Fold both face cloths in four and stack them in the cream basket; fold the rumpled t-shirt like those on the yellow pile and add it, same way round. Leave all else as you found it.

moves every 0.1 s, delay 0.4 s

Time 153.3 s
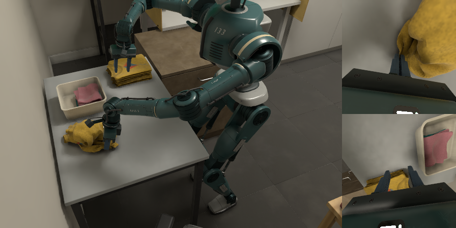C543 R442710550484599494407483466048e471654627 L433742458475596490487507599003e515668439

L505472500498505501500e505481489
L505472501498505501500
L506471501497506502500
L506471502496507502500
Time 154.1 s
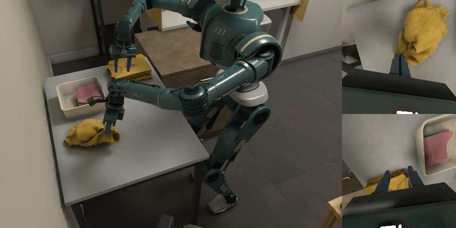C543 R442710551484599494407483466048e471655627 L437718458468594487502515599003e519654430

L510469502493510503500e509480492
L510469502493510503500
L511468502492510503500
L511469501493510502500
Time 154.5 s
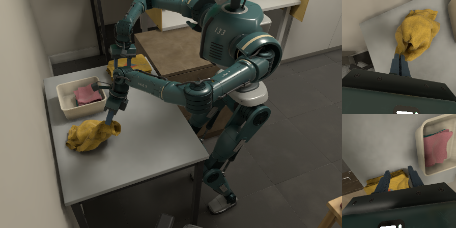C543 R442710551484599494407483466048e471655627 L440707459463591483514524596003e522649427

L511467502493510502500
L511467502493510503500
L510467502493510503500e511481496
L510467501493510503500
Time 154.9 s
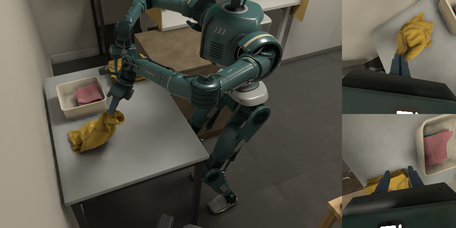C543 R442710551484599494407483466048e471654627 L445691460455587479528536589003e527639422

L510467502492510503500
L509468501491509503500
L508468501490509503500
L507468501489510503500
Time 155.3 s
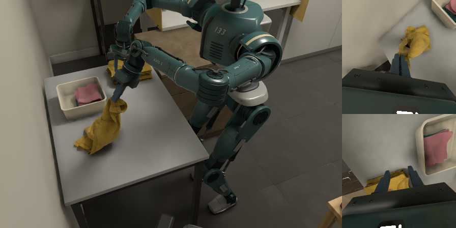C543 R442710551484599494407483466048e471655627 L449677460448582477539546580003e532631420

L508468501488510503500
L508467501488510503500e510481501
L507467501488510503500
L507468501488510503500
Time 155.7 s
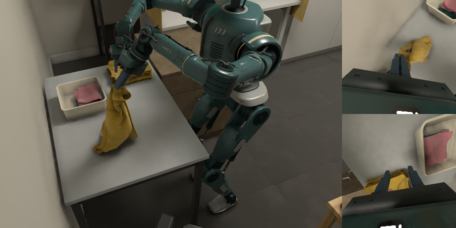C543 R442710551484599494407483466048e471655627 L453665461442577475546557568003e535627419

L507468500487509503500
L507467500487509503500
L506468501488509503500
L505474500491508503500
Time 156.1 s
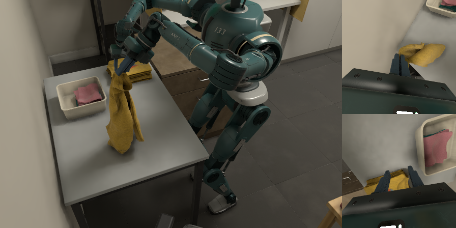C543 R442710551484598494407483466048e471654627 L456649461433569471552571547003e540618419

L503483500494505502500
L501492500496503501500
hold
hold
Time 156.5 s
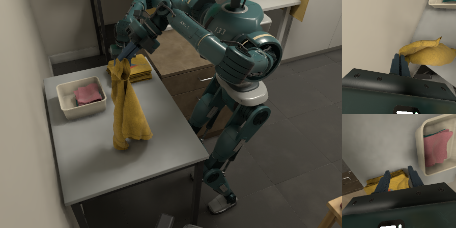C543 R442710551484599494407483466048e471654627 L459635462426560469554580526003e544614419

hold
hold
hold
hold
